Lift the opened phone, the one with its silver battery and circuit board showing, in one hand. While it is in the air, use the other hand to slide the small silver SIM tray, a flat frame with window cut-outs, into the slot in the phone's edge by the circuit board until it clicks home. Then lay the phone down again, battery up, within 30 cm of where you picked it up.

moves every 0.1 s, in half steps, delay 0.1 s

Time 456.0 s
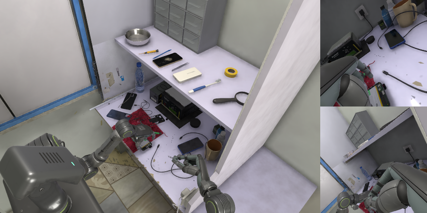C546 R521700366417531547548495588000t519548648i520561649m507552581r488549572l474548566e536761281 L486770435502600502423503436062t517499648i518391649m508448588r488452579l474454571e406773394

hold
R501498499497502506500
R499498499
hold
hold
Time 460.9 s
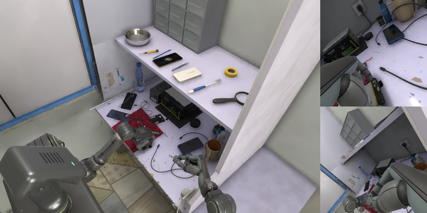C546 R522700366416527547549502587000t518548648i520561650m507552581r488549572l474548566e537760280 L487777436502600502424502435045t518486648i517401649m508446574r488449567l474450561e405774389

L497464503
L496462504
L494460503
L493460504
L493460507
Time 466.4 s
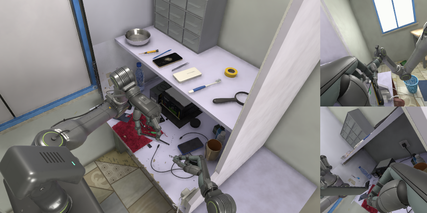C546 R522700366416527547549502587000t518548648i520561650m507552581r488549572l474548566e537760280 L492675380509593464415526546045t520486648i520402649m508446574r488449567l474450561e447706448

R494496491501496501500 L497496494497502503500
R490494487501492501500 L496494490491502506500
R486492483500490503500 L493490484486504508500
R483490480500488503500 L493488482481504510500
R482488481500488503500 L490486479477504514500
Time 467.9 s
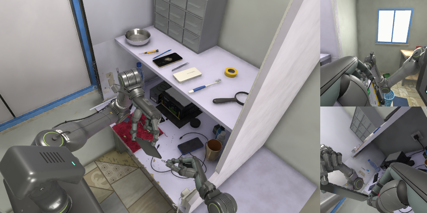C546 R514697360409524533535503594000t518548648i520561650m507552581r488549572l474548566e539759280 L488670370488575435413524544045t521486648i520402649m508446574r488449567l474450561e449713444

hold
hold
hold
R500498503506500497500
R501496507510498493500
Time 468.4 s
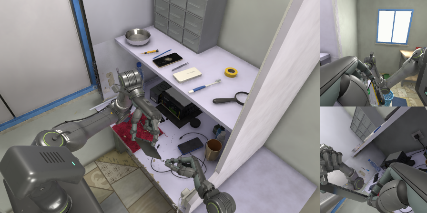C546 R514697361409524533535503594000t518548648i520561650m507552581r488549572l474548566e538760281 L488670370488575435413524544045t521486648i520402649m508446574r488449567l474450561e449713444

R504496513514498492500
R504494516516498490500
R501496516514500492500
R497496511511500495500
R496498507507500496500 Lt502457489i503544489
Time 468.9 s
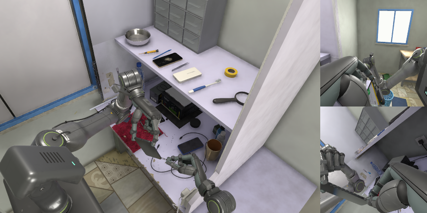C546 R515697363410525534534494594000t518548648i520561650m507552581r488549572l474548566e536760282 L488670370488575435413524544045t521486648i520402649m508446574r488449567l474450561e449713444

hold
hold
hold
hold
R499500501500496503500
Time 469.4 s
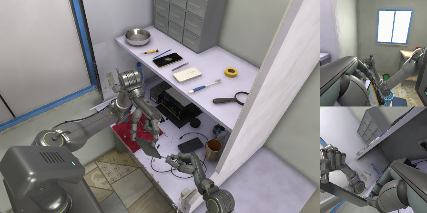C546 R514697364410526535534491594000t518548648i520561650m507552581r488549572l474548566e535761284 L488670370488575435413524544045t520486648i518402649m508446574r488449567l474450561e449713444

R499502504501492504500
R497502506501492504500
R496502504 Lt501457489
R493500501
R492500500
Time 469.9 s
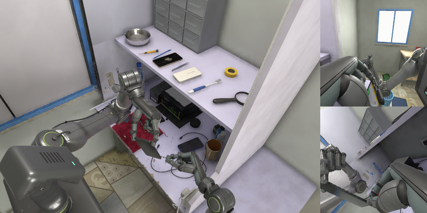C546 R514697365408524532531491595000t518548648i520561650m507552581r488549572l474548566e534761285 L488670370488575435413524544045t520486648i518402649m508446574r488449567l474450561e449713444

hold
hold
R499498499
hold
R499498499
hold
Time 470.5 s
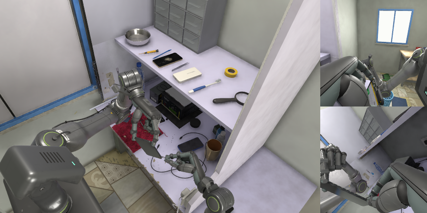C546 R513697365408524532530491595000t518548648i520561649m507552581r488549572l474548566e533761286 L488670370488575435413523544045t518486648i518401649m508446574r488449567l474450561e449713444

hold
R497498494499504501500
R494498491499506501500
R494498491499506501500
R494500494499504501500
R494500497
R493500498
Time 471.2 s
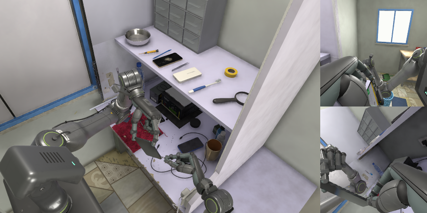C546 R513697365409523534533492594000t518548648i520561649m507552581r488549572l474548566e532762285 L488670370488575435413523544045t518486648i518401649m508446574r488449567l474450561e449713444

R490500501
R487500504
R486502505
R484502507
L499496499499500499500
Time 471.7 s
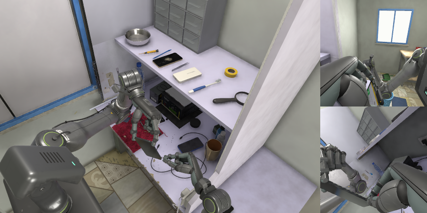C546 R511698366409523534533493594000t518549648i520561649m507552581r488549572l474548566e529763287 L488670370488575435413523544045t518486648i518401649m508446574r488449567l474450561e449713444

hold
hold
hold
Rt500503498i500497499
Rt500501500i500499500 L497498497
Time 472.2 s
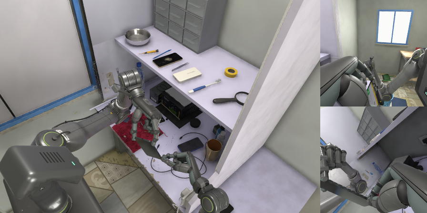C546 R510698366409523534533493594000t518549648i520561649m507552581r488549572l474548566e527763288 L488670370488574434413524543045t518486648i518401649m508446574r488449567l474450561e449713444

Rt500499500i500501500
hold
hold
Rt500500499i499504501
Rt500498500i499507501
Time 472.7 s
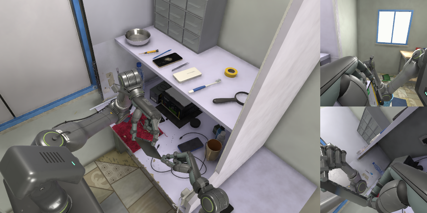C546 R510698366409523534533493594000t518546649i520559649m507552581r488549572l474548566e527763288 L488670370488574434413524543045t518486648i518401649m508446574r488449567l474450561e448713444

Rt500495499i498513500m500500502r500500502l500500502
Rt501493499i498519500m500500504l501499503
Rt500496500i499509499m500500505r500500502
Rt500499500i500502500m500500503r500500502l501499503
Ri500496500m500500502r500500502l500500502
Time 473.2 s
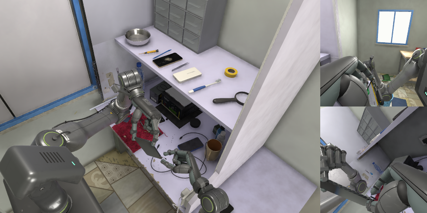C546 R510698366409523534533493594006t518540648i518574649m507552586r489549574l475547568e527763288 L488670370488574434413524543045t518486648i518401649m508446574r488449567l474450561e448713444

Rm500500502r500500502l500500502
Rr500500502
R500498497r500500502
R506496494r500499502
R514494489
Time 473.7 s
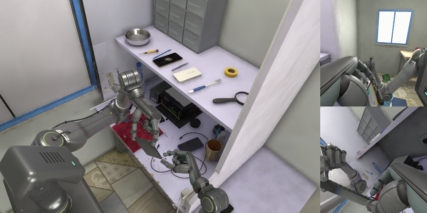C546 R510698366409523534533493594003t518540648i519571649m508552588r489549578l475547571e527763288 L488670370488574434413524543045t518486648i518401649m508446574r488449567l474450561e448713444

R523492486
R527490482
R522490476
R512492472
R495496474
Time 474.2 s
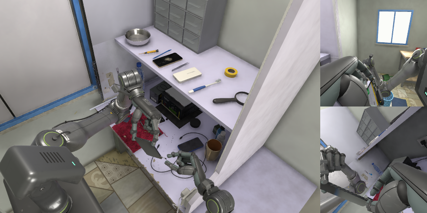C546 R514697364409523534533493594003t518540648i519571649m508552588r489548579l475547571e534761283 L488670370488574434413524543045t518486648i518401649m508446574r488449567l474450561e448713444

R485498481
R479502493
R477502500 L499498499
R477504505
R479502507
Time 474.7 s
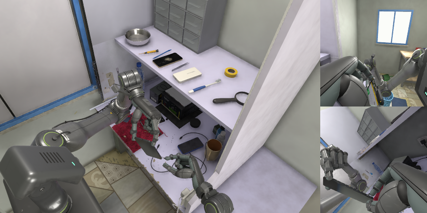C546 R512697361409523534533493594003t518540648i519571649m508552588r489548579l475547571e533762281 L488670370488574434413524543045t518486648i518401649m508446574r488449567l474450561e448713444

R480504508
R482502507
hold
hold
hold
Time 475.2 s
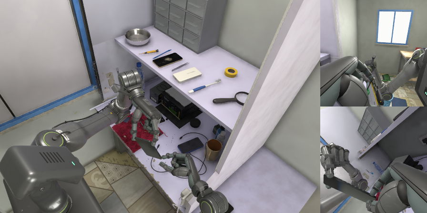C546 R508697363409523534533493594003t518540648i519571649m508552588r489548579l475547571e528764286 L488670370488574434413524543045t518486648i518401649m508446574r488449567l474450561e449713444

hold
R511496492t500498500i500502500
R521492485t500494500i499506500
R524488482507502502500t500491500i499509500
R517486483517504503500t500489500i499511500
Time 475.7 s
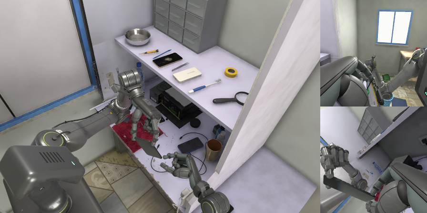C546 R510697362409523534533493594008t518537648i518574649m508552588r489548579l475547571e530763284 L488670370488574434413524543045t518486648i518401649m508446574r488449567l474450561e449713444

R509484486528506506500t500489500i500511500
R504480485537510509500t500489500i500511500 L499498496
R507478482542514512500t500489500i500511500 L506498494
R513478479544518513500t500489500i500511500 L514498489500498497500
R520478475545522515500t500488500i500511500 L524500485500494494500
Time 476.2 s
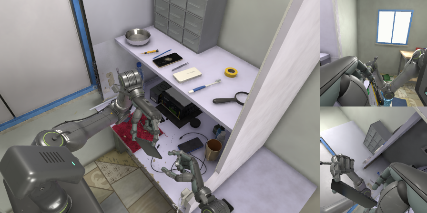C546 R512693360410512543539476589034t518520648i518592649m508552588r489548579l475547571e527767277 L488670370488574434413524543045t518486648i518401649m508446574r488449567l474450561e449714444

R524478474545524515500t500488500i500511500 L531500481502492493500
R529480469544528513500t500489500i500511500 L540500478500490492500
R533482468541532513500t500492500i500508500 L546500472499490490500
R539486462538534513500 L553498468499488490500
R543488461537538515500 L560496464497486489500
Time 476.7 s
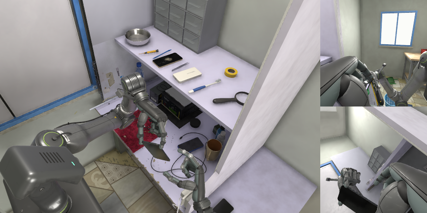C546 R518688355419490558556457571058t518504648i518608649m508552588r489548579l475547571e515773267 L496670366495575434412528539045t518486648i518401649m508446574r488449567l474450561e456716438

R547492457535540513500 L566494459495484489500
R549496456532542513500 L569492456495482489500
R552500453528542515500 L570488452493480487500
R553504451525544515500 L569484450492480489500
R555508447522546515500 L566480447492478489500
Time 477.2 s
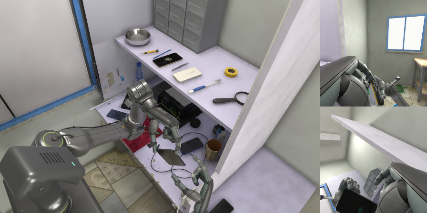C546 R529687348438470573575450543060t517503648i518608649m508552588r489548579l475547571e502778258 L510669358507572431411536528045t518486648i518401649m508446574r488449567l474450561e468721424

R556512446520548514500 L563478447489478489500
R555516444517546514500 L559476449489478491500
R550518446514544514500 L553476451487478493500
R542518454511538511500 L546476456489480494500
R532514464507530510500 L539478460489482494500
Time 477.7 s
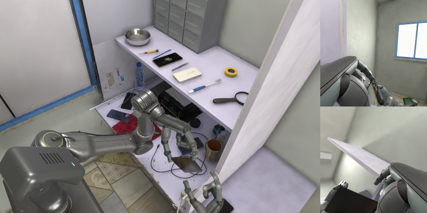C546 R541689338465457583588453512060t518503648i518608649m508552588r489548579l475547571e489779250 L523665348521566428410542513045t518486648i518401649m508446574r488449567l474450561e480725405

R519508476 L533478465489484494500
R510504487503510503500 L527480471490486496500
R501500496501504501500 L522484476492488497500
L516486479493492498500
L509490486496494499500
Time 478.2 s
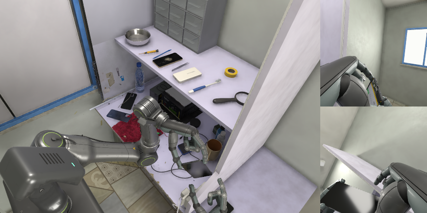C546 R545690334476454585590456501060t518503648i518608649m508552588r489548579l475547571e483780247 L530662342529560426410544501045t518486648i518401649m508446574r488449567l474450561e487726390

hold
R497498500
hold
hold
hold
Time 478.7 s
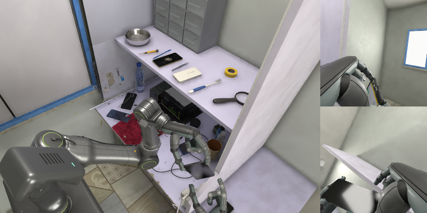C546 R545690334476454585590457501060t518503648i518608649m508552588r489548579l475547571e483780248 L531661340531559426411545499045t518486648i518401649m508446574r488449567l474450561e488726386

hold
R496498501 L493498501
hold
R494498503 L494498503
hold
hold
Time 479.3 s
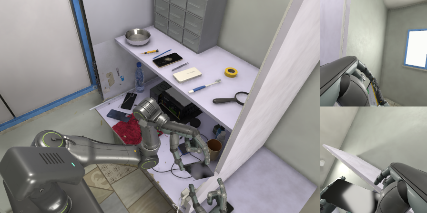C546 R545690334476454585590456501060t518503648i518608649m508552588r489548579l475547571e483780248 L531661341531559426411545499045t518486648i518401649m508446574r488449567l474450561e488726386

hold
hold
R498496513
R500496525
R499496537
R499496540
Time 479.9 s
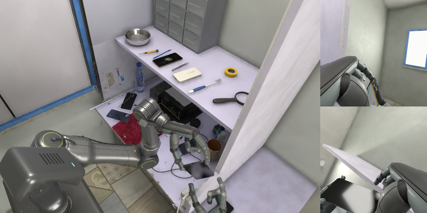C546 R545690336476454585590456501060t518503648i518608649m508552588r489548579l475547571e482780250 L531661341531559426411545499045t518486648i518401649m508446574r488449567l474450561e488726386

R497496534
R495496527
R495496518
hold
hold
